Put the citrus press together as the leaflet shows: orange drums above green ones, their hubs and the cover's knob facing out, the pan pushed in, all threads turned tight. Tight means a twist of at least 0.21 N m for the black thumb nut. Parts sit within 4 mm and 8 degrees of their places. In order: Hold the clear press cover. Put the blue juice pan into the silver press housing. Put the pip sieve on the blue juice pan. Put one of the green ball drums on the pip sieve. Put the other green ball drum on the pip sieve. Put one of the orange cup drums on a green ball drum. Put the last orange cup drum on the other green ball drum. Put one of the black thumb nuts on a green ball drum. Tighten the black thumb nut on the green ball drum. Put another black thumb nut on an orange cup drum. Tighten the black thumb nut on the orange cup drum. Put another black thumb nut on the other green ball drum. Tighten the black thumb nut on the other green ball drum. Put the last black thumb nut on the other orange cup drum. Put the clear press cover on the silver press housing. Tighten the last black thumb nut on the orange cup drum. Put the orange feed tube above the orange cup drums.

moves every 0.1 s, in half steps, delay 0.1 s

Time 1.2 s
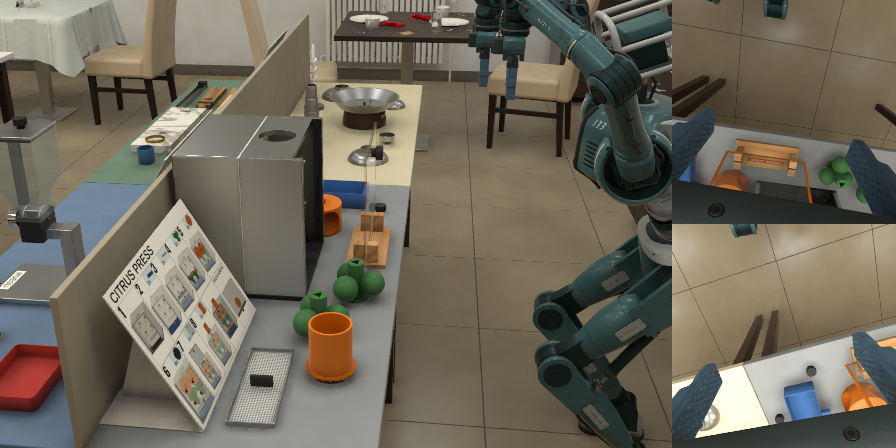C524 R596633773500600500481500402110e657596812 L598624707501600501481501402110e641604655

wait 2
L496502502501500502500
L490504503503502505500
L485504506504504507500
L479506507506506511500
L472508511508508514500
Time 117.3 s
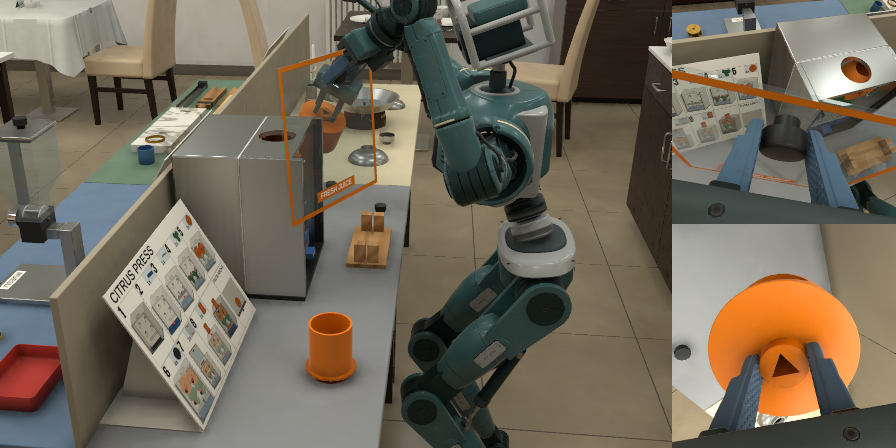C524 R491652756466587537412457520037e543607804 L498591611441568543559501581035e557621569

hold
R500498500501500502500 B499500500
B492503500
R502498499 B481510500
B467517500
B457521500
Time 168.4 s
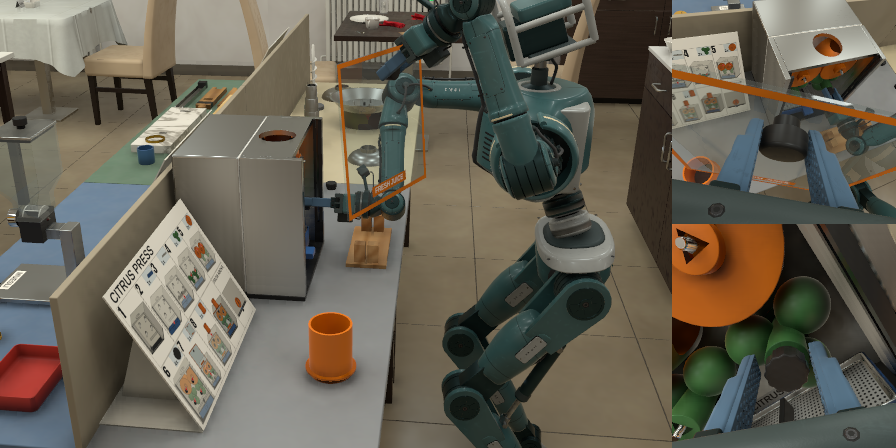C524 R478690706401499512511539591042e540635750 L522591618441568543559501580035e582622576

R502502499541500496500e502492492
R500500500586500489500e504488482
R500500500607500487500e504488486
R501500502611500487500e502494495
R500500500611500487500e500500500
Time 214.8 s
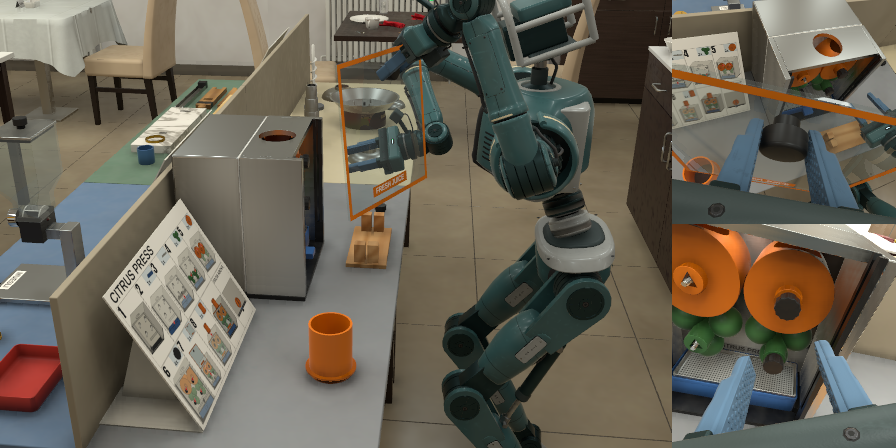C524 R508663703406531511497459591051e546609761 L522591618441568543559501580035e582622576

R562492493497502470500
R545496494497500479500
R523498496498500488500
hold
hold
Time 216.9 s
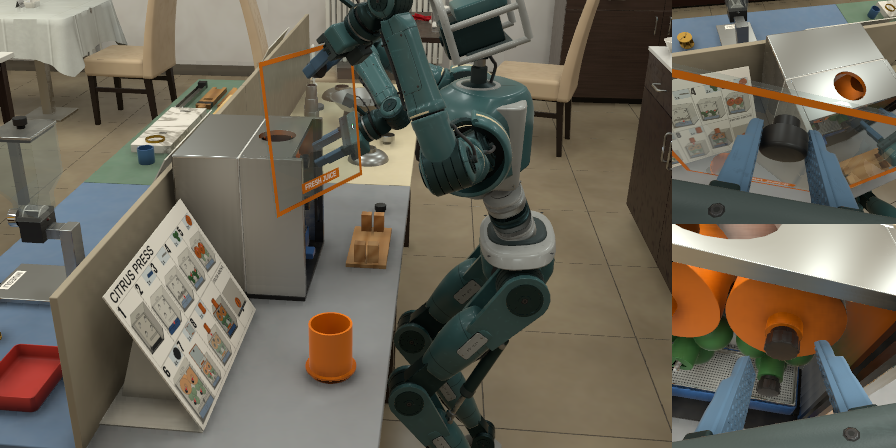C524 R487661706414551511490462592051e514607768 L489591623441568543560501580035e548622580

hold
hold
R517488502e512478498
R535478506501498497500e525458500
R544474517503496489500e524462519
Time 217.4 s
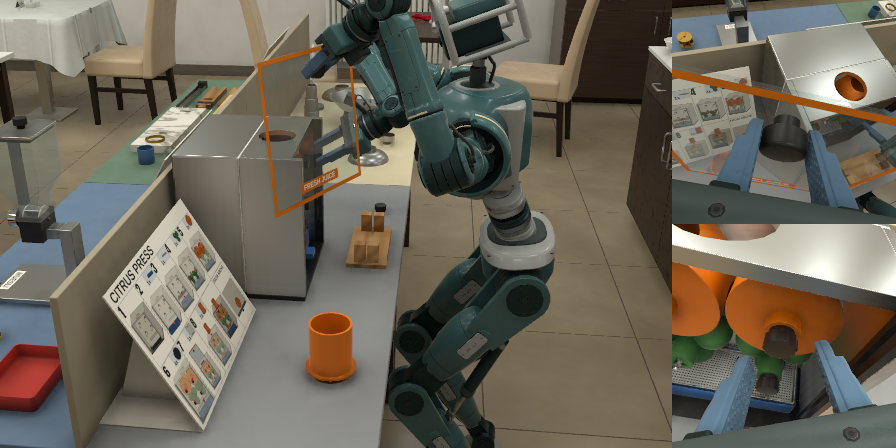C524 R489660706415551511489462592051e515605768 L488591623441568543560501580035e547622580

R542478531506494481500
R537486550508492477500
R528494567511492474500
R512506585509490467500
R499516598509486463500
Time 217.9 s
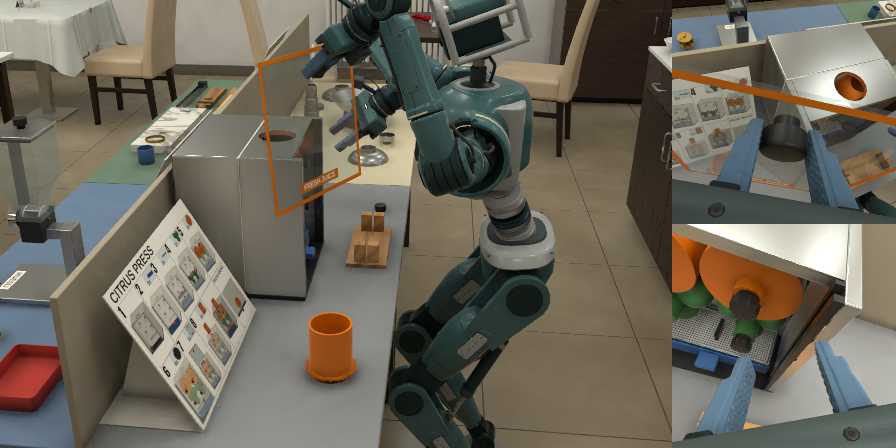C524 R498656719426566510475459588051e520600782 L488591623441568543560501580035e547622580

R488526603511484462500
R481532602511482462500
R473538597508482461500
R469540593507482462500
R464542593507480462500
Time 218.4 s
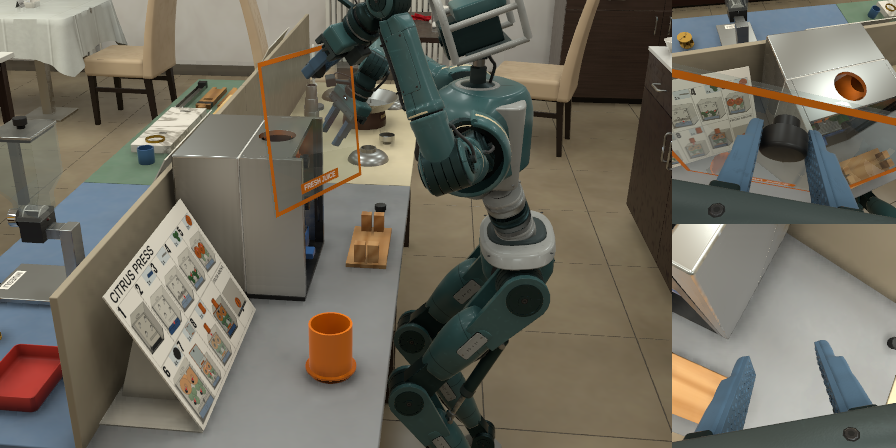C524 R493664746453588506448467579051e530614815 L488591623441568543560501580035e547622580

R461544590505480463500
R460544588502478462500
R460544586500478463500
R459544584500480466500
R458546585499480469500
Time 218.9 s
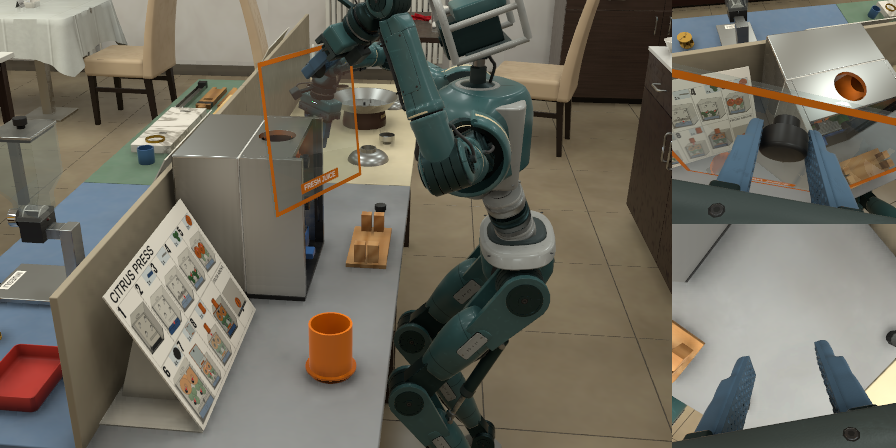C524 R482675769486599501425489566051e538627827 L488591623441568543560501580035e547622580

R456548586500486479500
R455546584501492490500
R453546585
R452546583
R453550585
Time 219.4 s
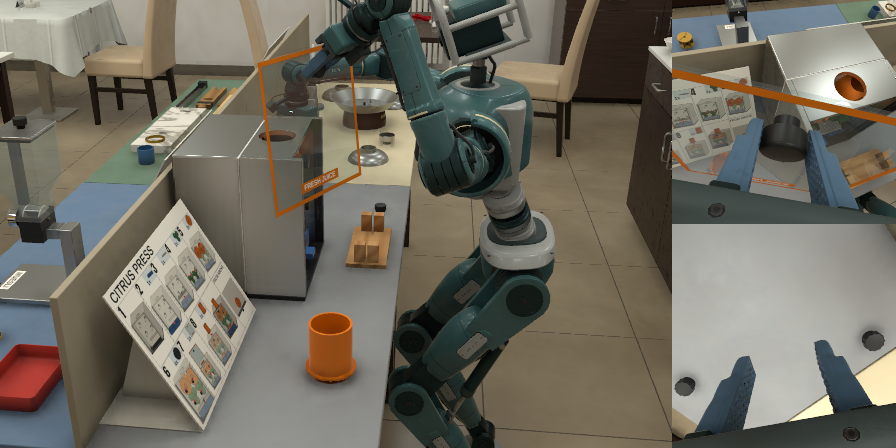C524 R470688792501600499419501559051e537635828 L488591623441568543560501580035e547622580

R456550586501500502500
R460552586
R462556585
R468562579
R475564571
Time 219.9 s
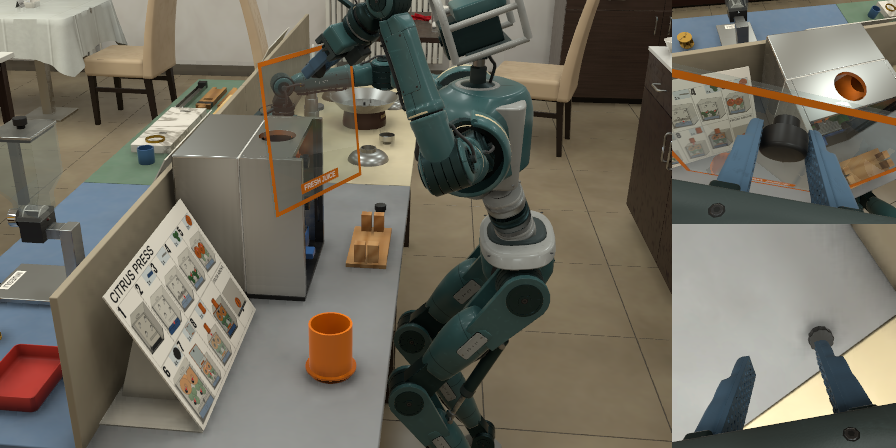C524 R459703815500600499419501559051e534641826 L488591623441568543560501580035e547622580

R483560553
R490550528
R494540515
R497532506
R496518502
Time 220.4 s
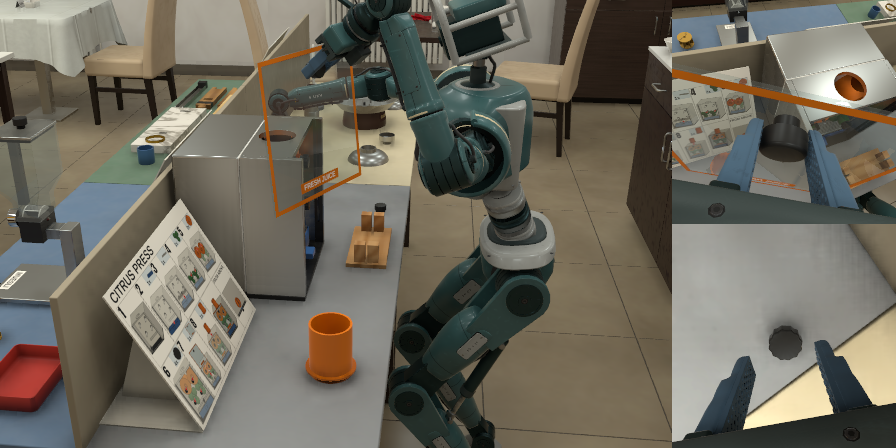C524 R456717826500600499419500559051e530649823 L488591623441568543560501580035e547622580

R500506500
R500500500
hold
hold
R500508500
R503516501
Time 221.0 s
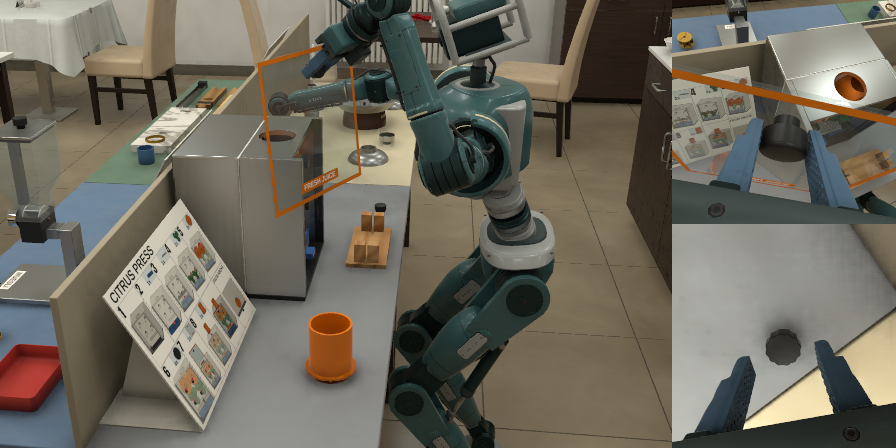C524 R455719826499600499419500559051e530650823 L488591623441568543560501580035e547622580

R504524503
R502528504
R500528500
R499522498
R500516500
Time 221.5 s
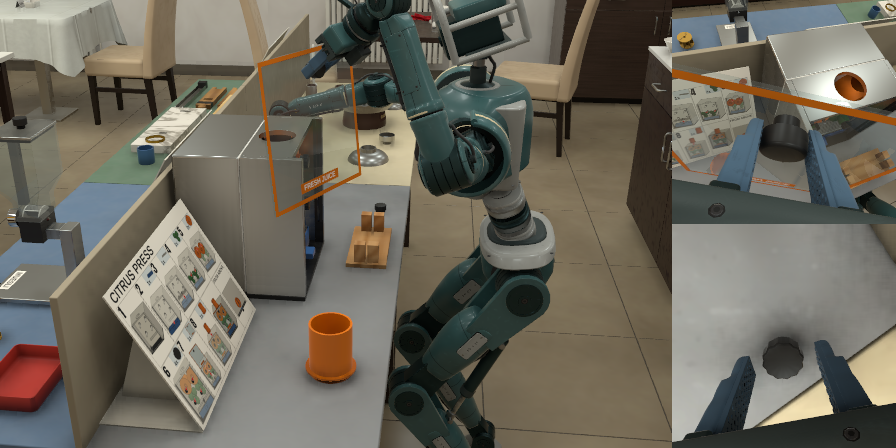C524 R456726826499600499419500559051e530653822 L488591623441568543560501580035e547622580

R501510502
R500504500
hold
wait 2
R501500502500502500460
R501500502500502500460
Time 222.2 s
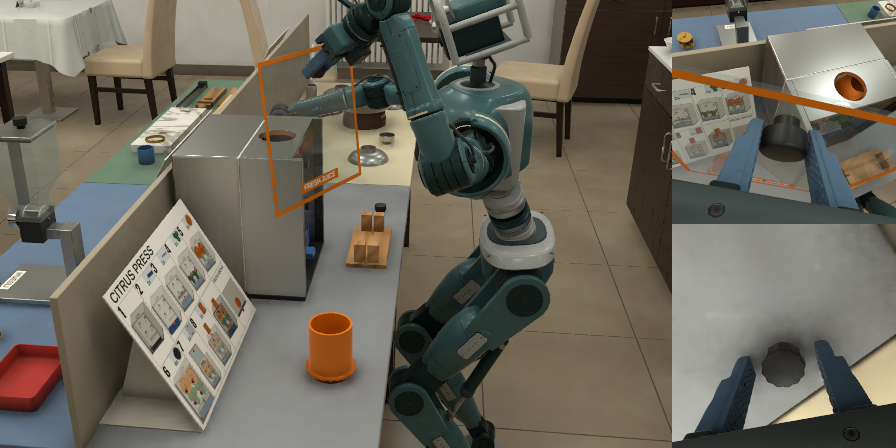C524 R456728826499600499419500559051e529654821 L488591623441568543560501580035e547622580

R500500500500500500460
R500500500500500500461
hold
hold
R501494497499496503500
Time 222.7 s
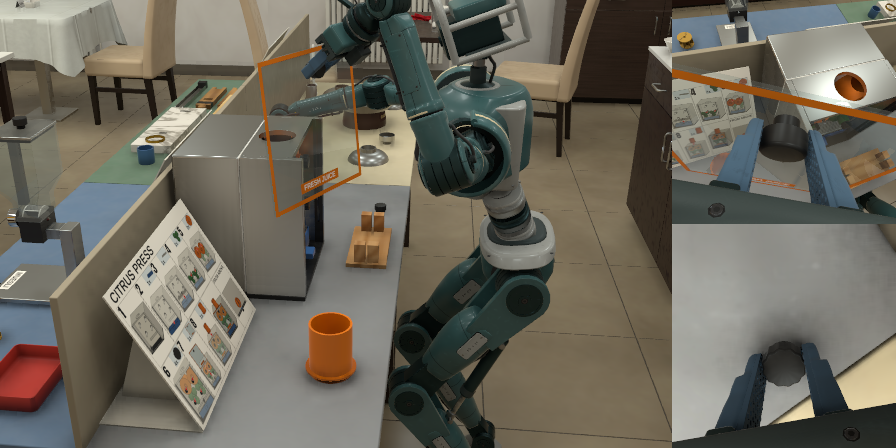C524 R456728826499600499420500560031e529654821 L488591623441568543560501580035e547622580

R502482492501492506500
R504464482503486514500e534470534
R508446464504476523500
R514438447506470528500
R518440438507470530500
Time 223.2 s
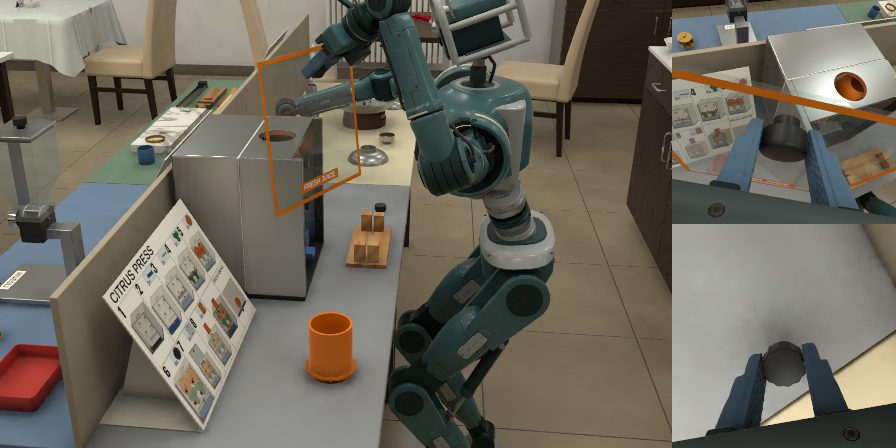C524 R457720822489599501414490550031e536649828 L488591623441568543560501580035e547622580

R521450431510470531500
R523462426512470530500
R526476426513472527500
R524484436513476523500
R519490448510480518500
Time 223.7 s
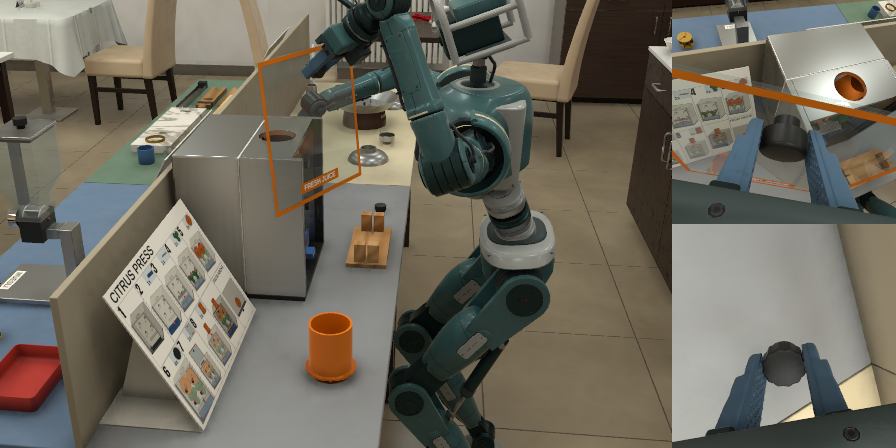C524 R463708804461592505411461523031e550644836 L488591623441568543560501580035e547622580

R514496463507486512500
R507500480504494507500
R503500494502498504500
R502500499
hold
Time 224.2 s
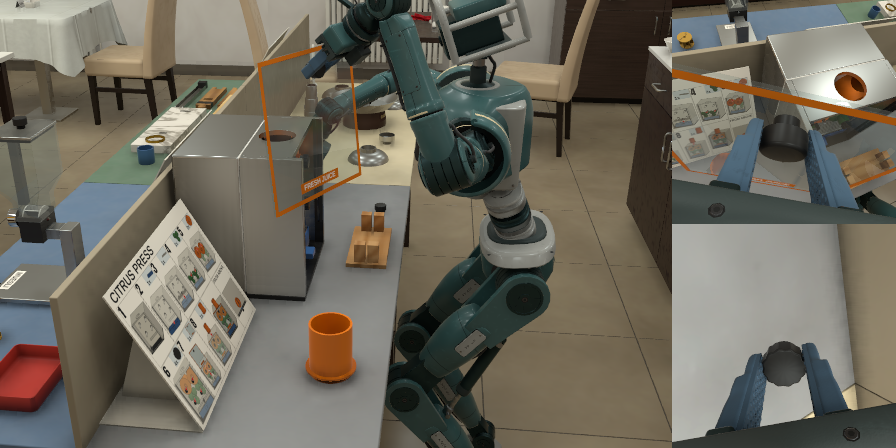C524 R466707795451587505414450510031e553645837 L488591623441568543560501580035e547622580

hold
B498502500
B492507500
B484514500
B477521500
B471526501
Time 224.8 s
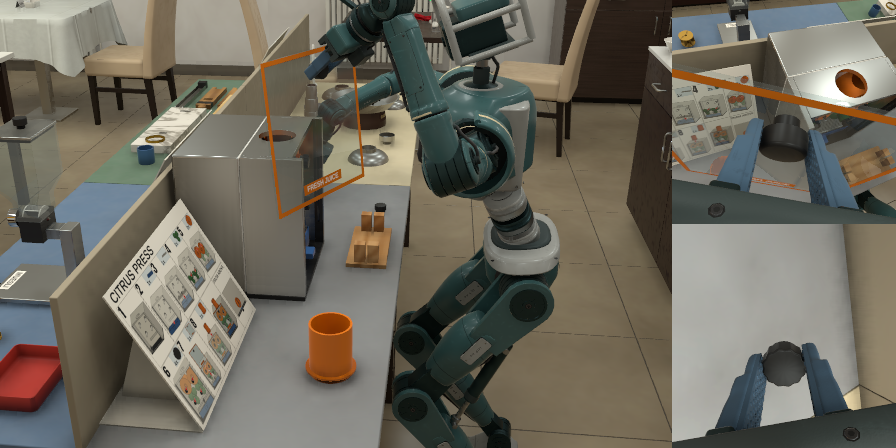C524 R469707792451587505414451511031e556645834 L491591620441568543560501580035e550622577

B467530501
B465532500
B464533500
B466531500
B469528501
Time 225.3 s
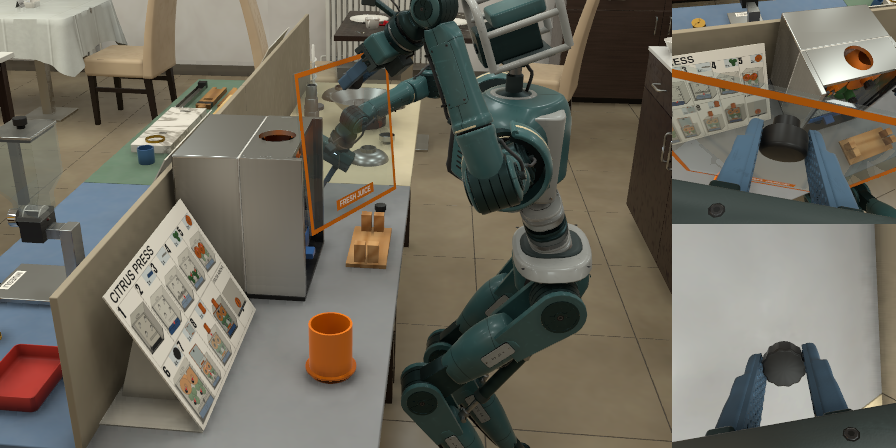C524 R485707773451587505414450510031e571645816 L507591601441568543559501580035e566622558

B474524500
B481518500
B489510500
hold
hold
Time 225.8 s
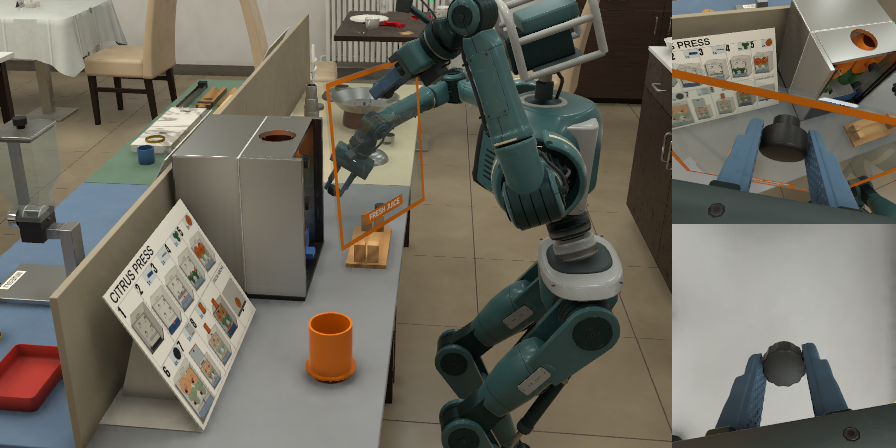C524 R496707760450587505414450510031e582645803 L518591587441568543559501580035e577622545

hold
hold
hold
hold
hold
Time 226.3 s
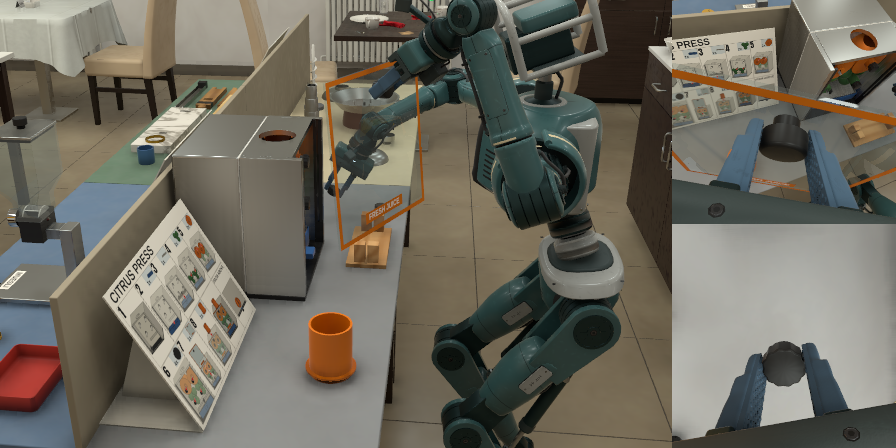C524 R495707760451587505414450510031e582645803 L518591588441568543559501580035e577622546

R502498478501498502500
R504498454505494504500
R511498428513486516500
R515496407520476528500
R517494399525472532500
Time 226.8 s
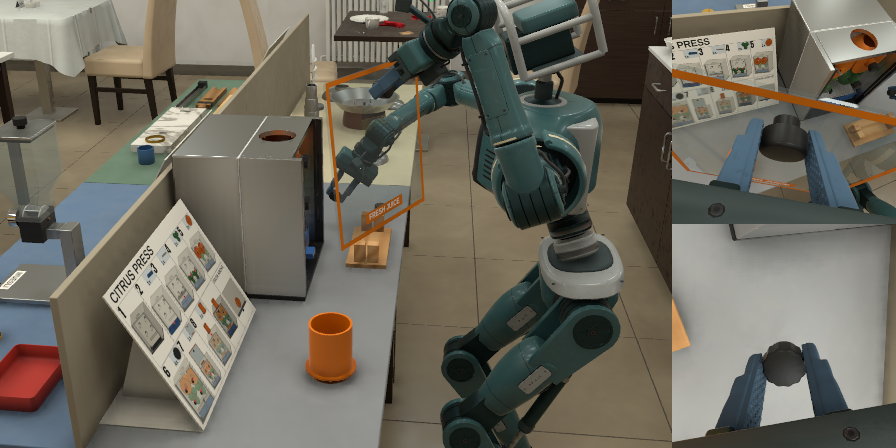C524 R497707749443582507418443500031e578646801 L518591588441568543559501580035e577622546

R514490397526474531500e439516463
R508486395529476532500
R503482398531478531500e415516433
R500486409526480527500e405464415
R496486427523484521500e405412397
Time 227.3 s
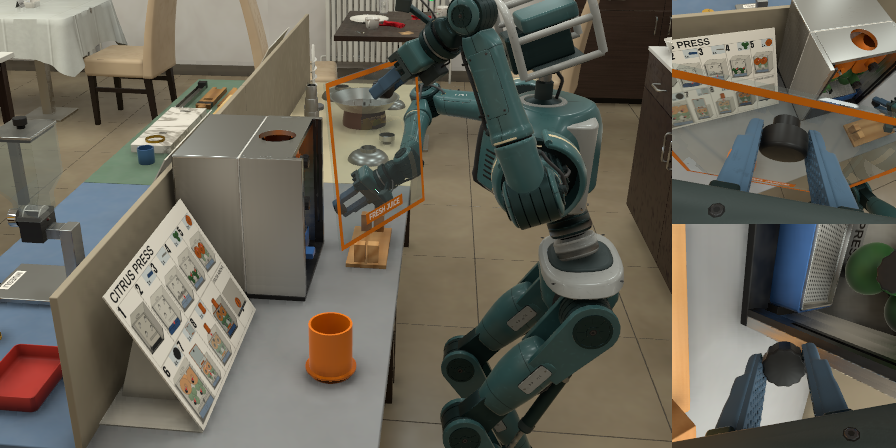C524 R500704721420559509441427465031e561651789 L518591588441568543559501581035e577622546

R492484440522488520500e420412391
R488482433526490522500e430440377
R482478414531488527500e438470363
R477476401537488530500e449492354
R472474399540488531500e466502364
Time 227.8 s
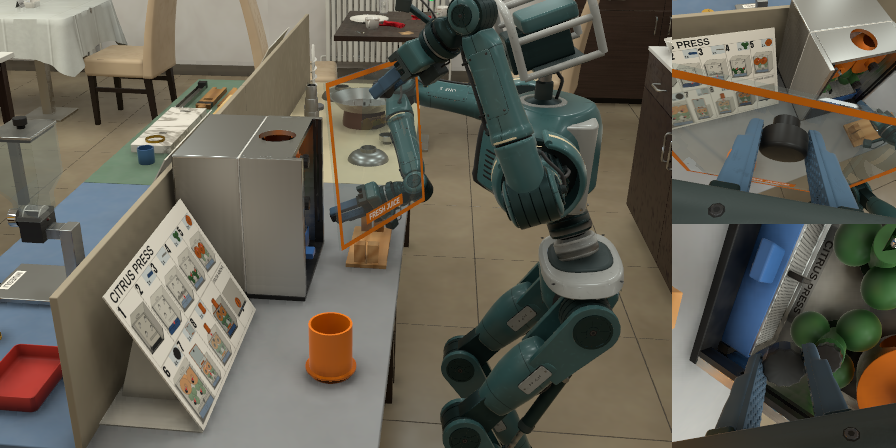C524 R496698700407536512465428440031e540634758 L518591588441568543559501580035e577622546

R467476402540490531500e482494359
R461476405538492532500e496490361
R460478419533496527500
R463486445524498519500e504516441
R472492470516498512500e502516474
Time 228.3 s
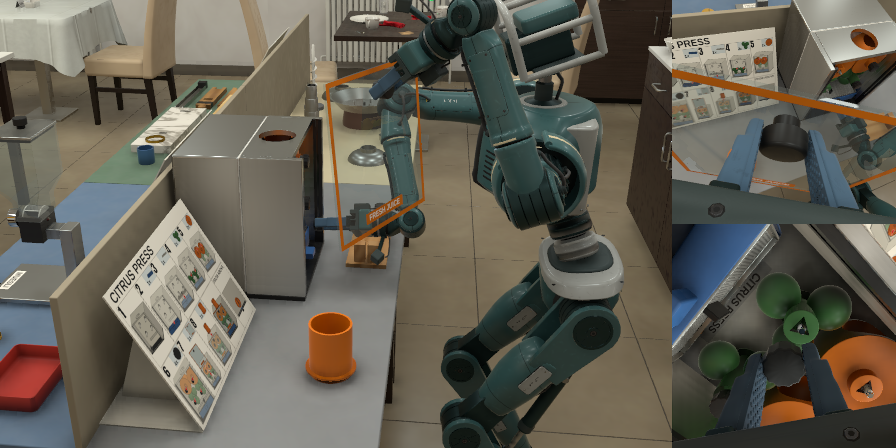C524 R486692676401505513487446417031e535634722 L518591588441568543559501580035e577622546

R482498487510498506500
R489500497
hold
R501500502500500500500
hold
hold
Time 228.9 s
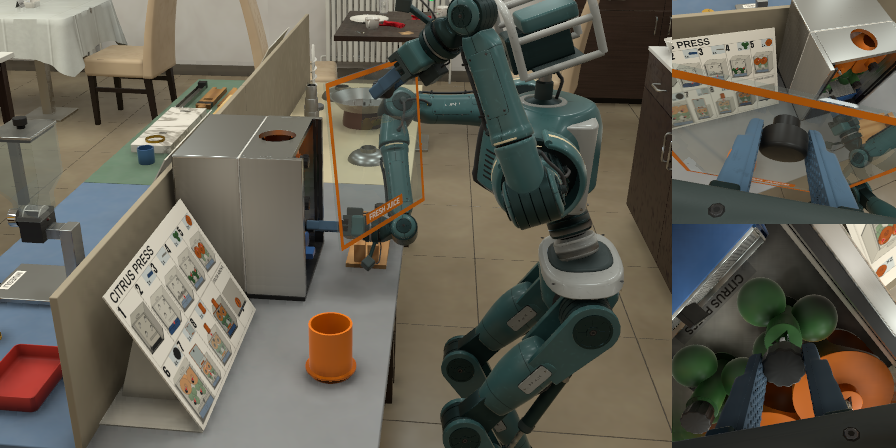C524 R483691673401500512490451413031e536636718 L518591588441568543559501580035e577622546

R497500499
R492500502
R489500501
R489500501
R489500501501500502500
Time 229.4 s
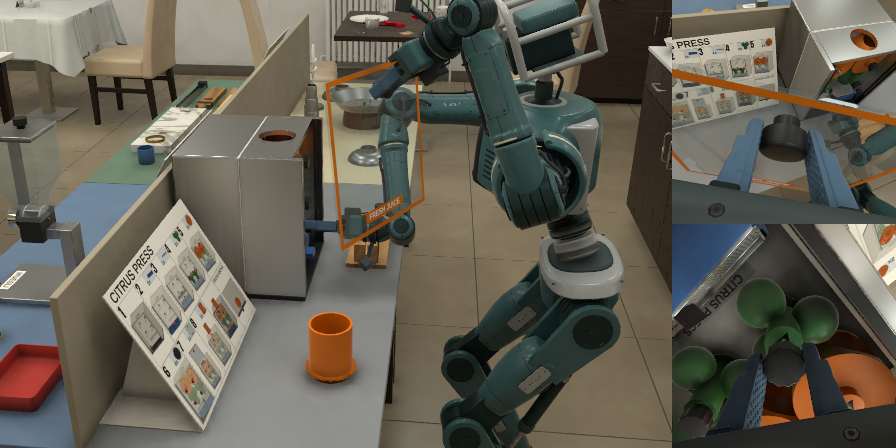C524 R481691673401500512490451413031e536636718 L518591588441568543559501580035e577622546

R490498503
R490498503
R490498503
R490498503
R492498502
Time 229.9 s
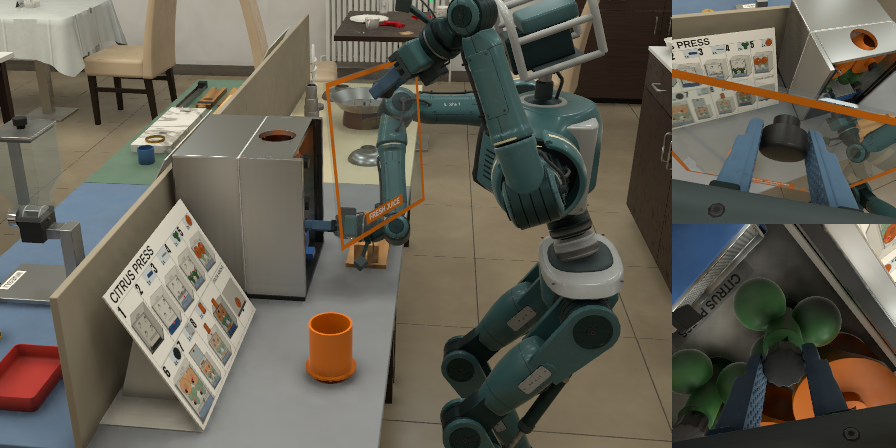C524 R478691674401499512490452413031e536636718 L518591588441568543559501580035e577622546

R492498502
R492500502
R490498503
R490498503
R490498503
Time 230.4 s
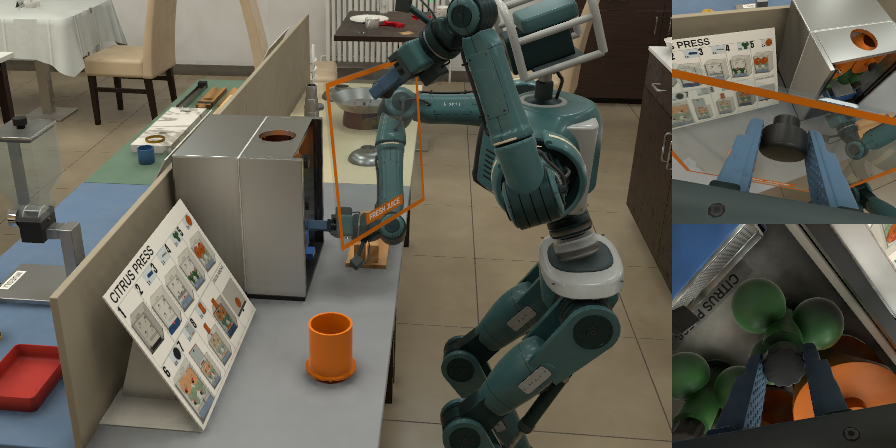C524 R476691674401499512490452413031e536636718 L518591588441568543559501580035e577622546

R500500500500500500500
R501498502
hold
hold
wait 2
R501498502492502502500
